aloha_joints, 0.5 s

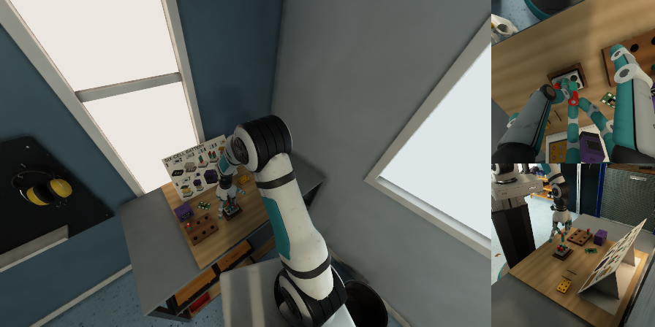R joints -17 35 112 0 33 -21, 529 143 954, 0 0 -100, 79 62 0, 14, tips 0 -15 146, 89 -29 145, 9 12 146, -8 12 146, -100 -32 140. Torso joints 790. Base. Camera 22 169 1739, 69 -17 -70, -23 -97 0
[-0.295, 0.612, 1.947, -0.002, 0.583, -0.370, 0.09, 0.000, -0.015, 0.146, 0.089, -0.029, 0.145, 0.009, 0.012, 0.146, -0.008, 0.012, 0.146, -0.100, -0.032, 0.140, 0.790, 0.000, 0.000, 0.000]

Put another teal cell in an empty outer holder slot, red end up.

[-0.296, 0.711, 1.918, 0.005, 0.523, -0.375, 0.00, 0.000, -0.006, 0.141, 0.089, -0.029, 0.145, 0.004, 0.006, 0.142, -0.004, 0.005, 0.141, -0.100, -0.033, 0.140, 0.790, 0.000, 0.000, 0.000]
